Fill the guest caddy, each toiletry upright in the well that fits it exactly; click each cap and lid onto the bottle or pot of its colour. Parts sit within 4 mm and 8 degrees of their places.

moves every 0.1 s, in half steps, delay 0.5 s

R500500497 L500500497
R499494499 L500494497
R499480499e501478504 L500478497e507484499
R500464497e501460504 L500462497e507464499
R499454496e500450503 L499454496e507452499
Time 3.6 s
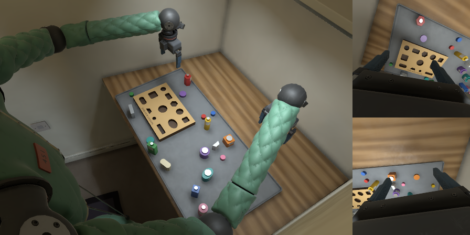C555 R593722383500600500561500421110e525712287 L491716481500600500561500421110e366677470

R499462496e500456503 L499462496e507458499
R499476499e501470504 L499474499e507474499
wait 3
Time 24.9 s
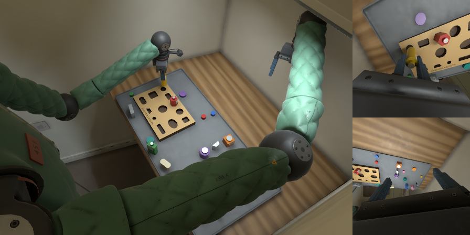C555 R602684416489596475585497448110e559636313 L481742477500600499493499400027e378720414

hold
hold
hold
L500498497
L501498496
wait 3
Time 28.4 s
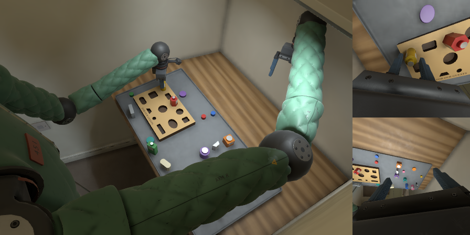C555 R602684416489596475585497448110e559636313 L480753478500600501495501400042e375722410

L416504417500476500540e437530419
L412516416500476500529e433528409
L414524419499476501500e434522408
L416534417499476501500e430518406
L427542429501478501500e438512415
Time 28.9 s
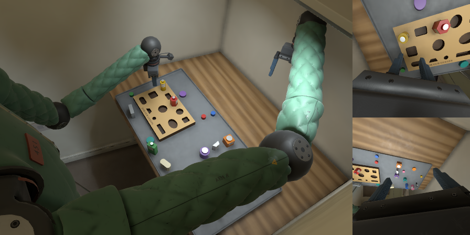C555 R602684416489596475585497448110e559636313 L471741470500600501504501400042e369725406

L444552446500484500500
L465554467500490500500
L482546484
L493532493
L499516499
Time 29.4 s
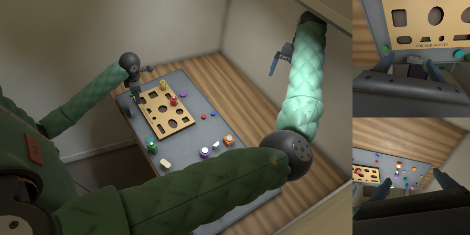C555 R602684416489596475585497448110e559636313 L450745449501600500525500403084e350731383

hold
hold
L499510499499500501500
L499520499
L500528497
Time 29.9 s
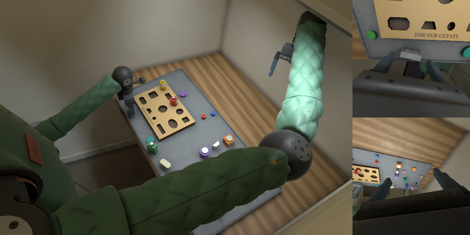C555 R602684416489596475585497448110e559636314 L441757441500600501533500405084e341732371

L500530497
L499524499
L499516499500500500481
L499510499
hold
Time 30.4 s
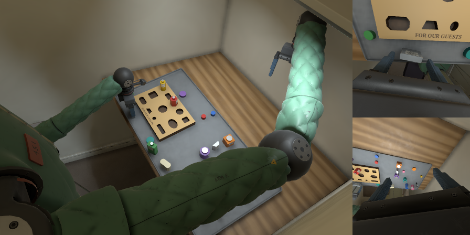C555 R602684416489596475585497448110e559636314 L441760441500600500533500405084e341732370

hold
L500500497500500500460
L500500497500500500460
L499500499500500500490
L499500499500500500490
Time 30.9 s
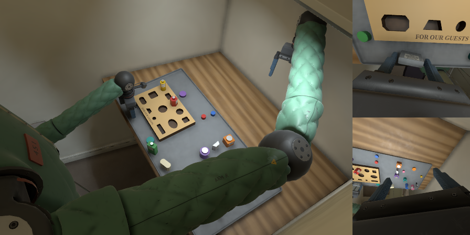C555 R602684416489596475585497448110e559636314 L441765441500600500533500405065e340732370

L499498499500500500490
L501486496
L507470493
L526454480500496500500
L547446465500492500500
L568452450500490500500e575514482
L583464441500488500500
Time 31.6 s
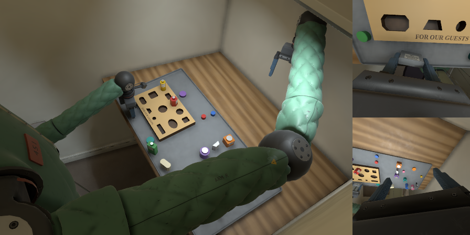C555 R602684416489596475585497448110e559636314 L441765441499600500533500405059e340732370

L591476433500488500500
L590484434500488500500
L588492436500488500500
L581500440500488500500
L567514451501490499500
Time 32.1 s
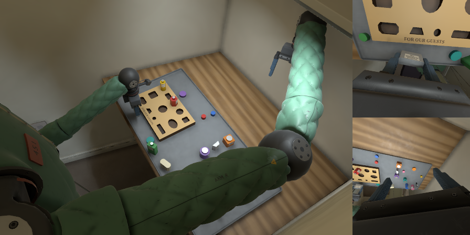C555 R602684416489596475585497448110e559636314 L448755436500600500536500407059e349734368

L546526464500492497500
L521530482
L506528494
L499518499500500500500
hold
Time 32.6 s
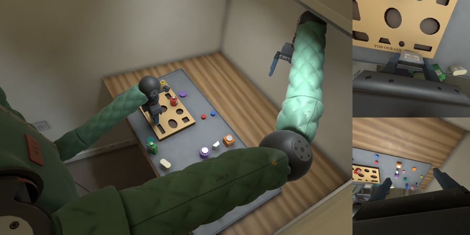C555 R602684416489596475585497448110e559636314 L473750419499600500547500412059e369736360

hold
hold
hold
hold
L499500501
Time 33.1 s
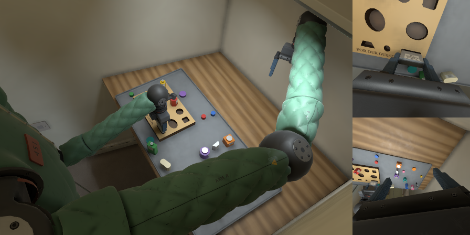C555 R602684416489596475585497448110e559636314 L479757414500600500550500413059e373736356

L497502503
hold
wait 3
L497502497
L497506497
L497510497501500499500
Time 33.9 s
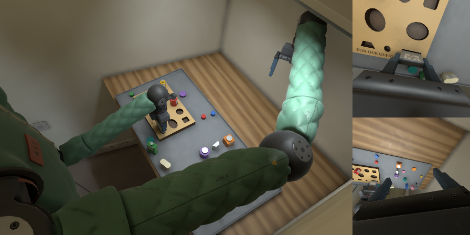C555 R602684416489596475585497448110e559636314 L479757415500600500550500413059e373736356

L499512499
L499512499
L497512500
L497512500
L499512499
L499510499
L499510499
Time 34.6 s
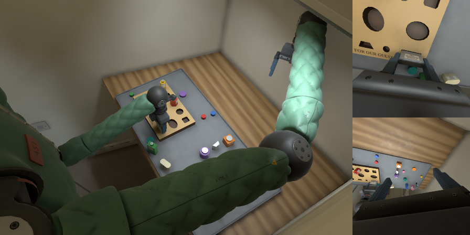C555 R602684416489596476585497448110e559636314 L479759414500600500550500413059e372736356

L497512500
L499510499
hold
hold
hold
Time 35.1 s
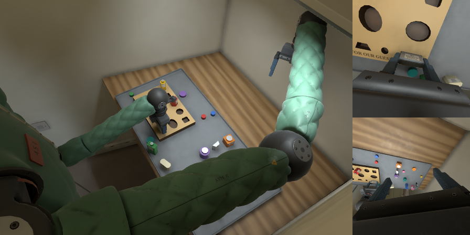C555 R602684416489596476585497448110e559636314 L479762414500600500550500413059e371736356

L497500500500500500515
hold
hold
hold
L499490499
L499470499
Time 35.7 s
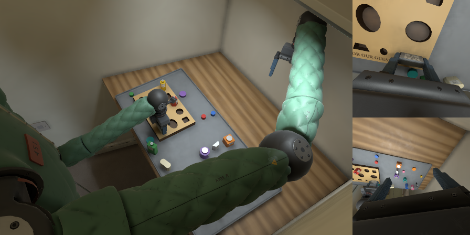C555 R602684416489596475585497448110e559636314 L479763414500600500550500413059e371736355

L511452492
L530444479500502500500
L554450464499506501500
L578462451499510501500
L594478441500512500495
L597488439500512500500e582488489
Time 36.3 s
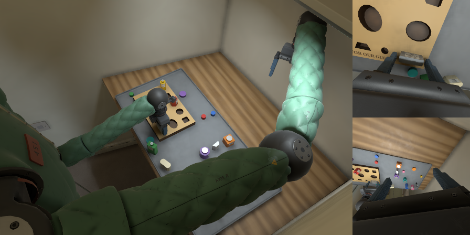C555 R602684416489596475585497448110e559636314 L479762414500600500550500413074e371736356

L598494434500512500500
L600498436500512500500
L598502437501512499500e566484527
L592508440500512497500e560482542
L580518450499510499500e550484551
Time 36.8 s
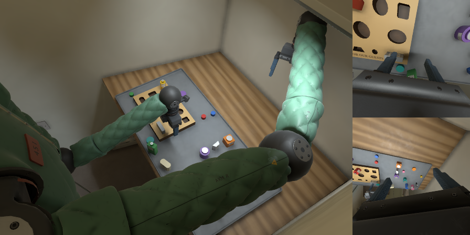C555 R602684416489596475585497448110e559636314 L494750405500600500545500411069e385735356

L564526460499508499500e542486534
L540532475e527490519
L517532486499502499500
L501524496
hold
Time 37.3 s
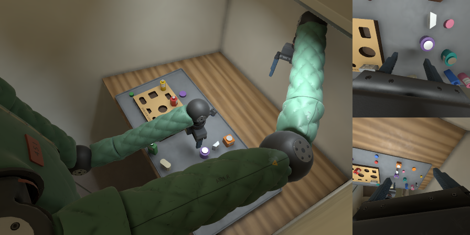C555 R602684416489596476585497448110e559636313 L520750389499600501535501406069e403731358

hold
hold
L497502500
hold
hold
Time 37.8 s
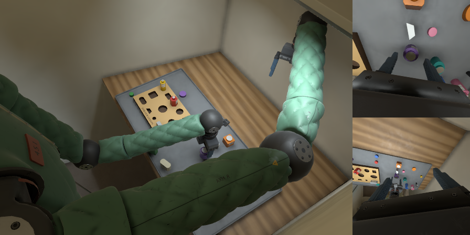C555 R602684416489596476585497448110e559636313 L530757383499600500531500405069e409729362

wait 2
L497512500501498499500
L497524500
L497532500499498499500
L499530501
L497526500
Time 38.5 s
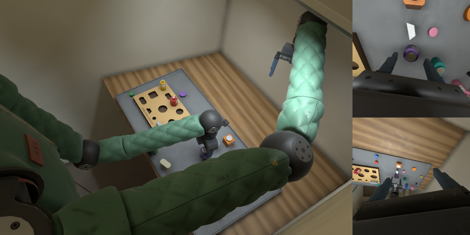C555 R602684416489596476585497448110e559636313 L530757383500600500531500405069e408729362

L497518500500500500481
L499510499
L500506500
hold
L497500500
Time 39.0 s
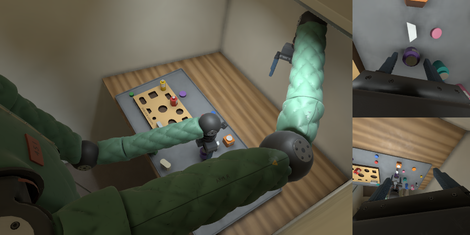C555 R602684416489596476585497448110e559636313 L530763383500600500533500405069e407729362

L497500500501500499460
L497500500501500499460
L497500500500500500490
L497500500500500500490
L497498500500500500490
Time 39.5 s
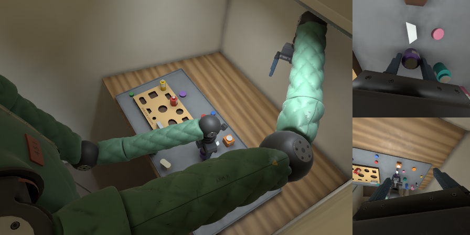C555 R602684416489596476585497448110e559636313 L530766383500600500533500405050e407729361

L496486501
L491470508
L476454529
L457448551
L441454569
L434460581
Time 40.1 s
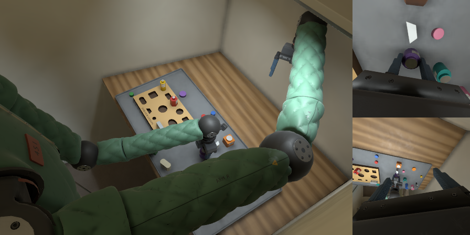C555 R602684416489596476585497448110e559636313 L529765383500600500533500405044e406730361

L430468586
L429472587
L429478587
L427480588
L426484590
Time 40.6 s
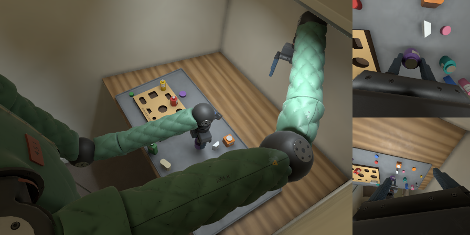C555 R602684416489596476585497448110e559636313 L524756390501600500533500405044e402730366

L426486590
L427492588
L427498588
L434512579
L443524567
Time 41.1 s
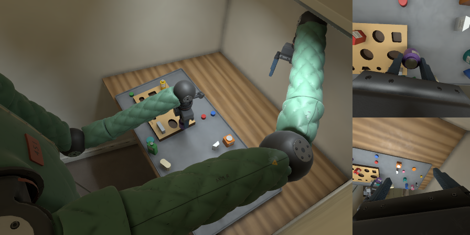C555 R602684416489596476585497448110e559636313 L506748412501600500533500405044e389731378

L460538548
L473546532
L487542513
L494532503
L499518499
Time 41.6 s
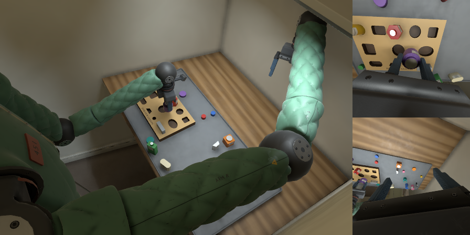C555 R602684416489596475585497448110e559636313 L486747437500600500533500405044e376730390

L499506499500502500500
hold
hold
hold
hold
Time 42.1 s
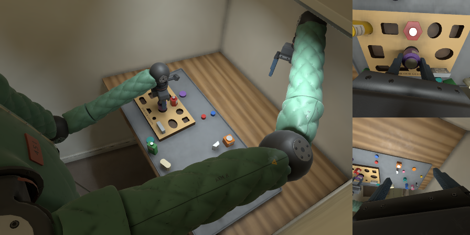C555 R602684416489596475585497448110e559636313 L480757445500600500533500405044e369730391

L500498497
hold
L500498497
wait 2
L499502499500498500500
L500506497501496499500e510504490
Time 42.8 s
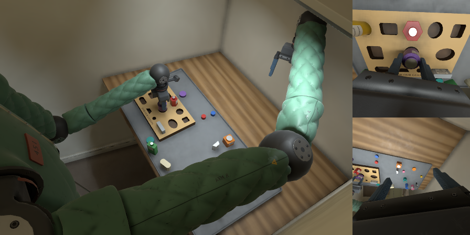C555 R602684416489596475585497448110e559636313 L480757445500600500532500405044e369730392

L500510497501496499500
L500512497
L500510500
L499512499
L499512499
L499512499
L499510499
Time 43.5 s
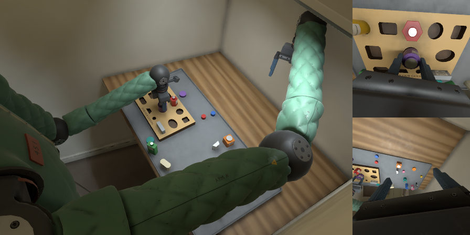C555 R602684416489596475585497448110e559636313 L480759444501600500534500406044e370731390

L499510499
L500510497
L500510497
L499508499
hold
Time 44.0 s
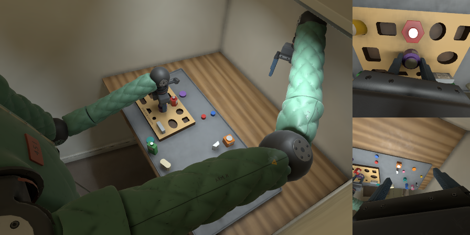C555 R602684416489596475585497448110e559636313 L480762445501600500534500406044e369731389

hold
hold
hold
L499502499500500500515
hold
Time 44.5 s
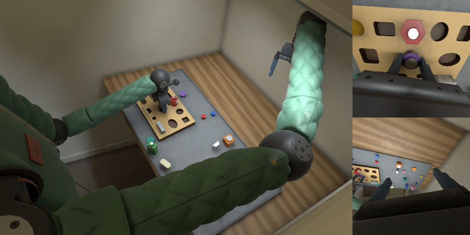C555 R602684416489596475585497448110e559636313 L480764445501600500534500406044e369731389

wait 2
L501490499
L504470496
L514450489501498501500
L530440479
L553440468500498500507
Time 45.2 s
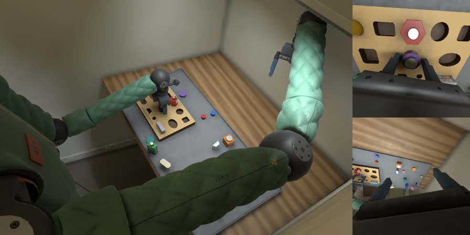C555 R602684416489596475585497448110e559636313 L480764445501600500534500406059e369731389

L572446457500496500500
L585456447500496500500
L592466443500496500500
L595476440500496500500
L599482441500494500500
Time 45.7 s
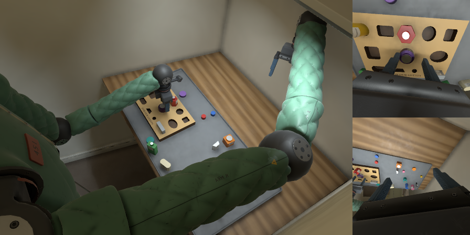C555 R602684416489596475585497448110e559636313 L485754442500600501535501406059e373730390

L598488440500494500500
L598492440500496500500
L600496439499496499500
L602498439499496499500
L597502441501494499500
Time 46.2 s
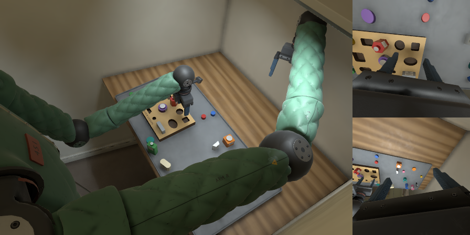C555 R602684416489596475585497448110e559636313 L508745428500600501538501408066e393729386

L598506440501494499500
L594516441
L588526447499496499500
L574538455
L551548469501496499500
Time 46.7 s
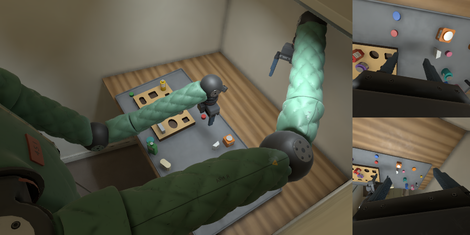C555 R602684416489596476585497448110e559636313 L531743415499600500542500409066e416724379

L528550480
L509540494e507494507
L499524499e500498514
L494514503499500499500
hold
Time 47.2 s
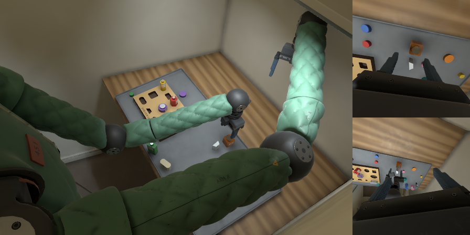C555 R602684416489596476585497448110e559636313 L557750400499600500546500411066e435716372

hold
hold
hold
hold
L496498501
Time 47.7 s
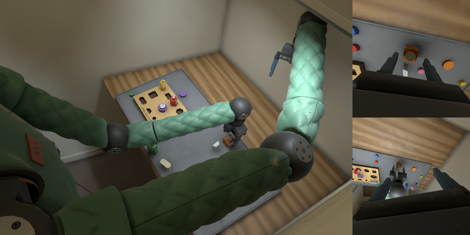C555 R602684416489596476585497448110e559636313 L559757398500600500547500412066e436715372

hold
L496500501
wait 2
L497510500
L499522499500502500500
L499530499
L497532500
L497528500
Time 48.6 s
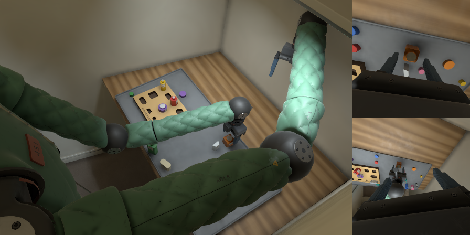C555 R602684416489596476585497448110e559636313 L559757399500600500547500412066e436716372

L497518500500500500481
L497508500
L497506500
hold
L497500500500500497460
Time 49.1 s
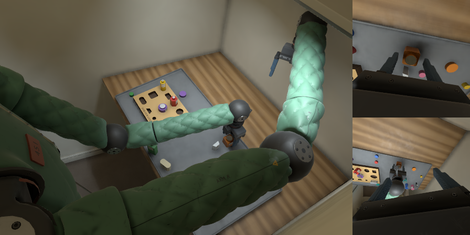C555 R602684416489596476585497448110e559636313 L559763399500600500546500411066e436716372

L497498500500500497460
L497500500500500500490
L497500500500500500490
L497492500500500500490
L496476501
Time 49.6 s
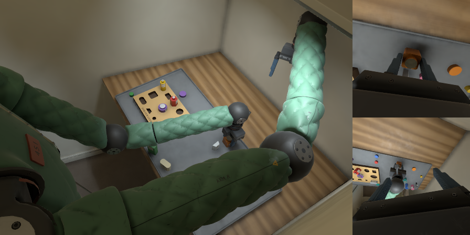C555 R602684416489596476585497448110e559636313 L559766399499600500546500411047e436716372

L490458507
L477444517
L459442529
L440444542
L427454552
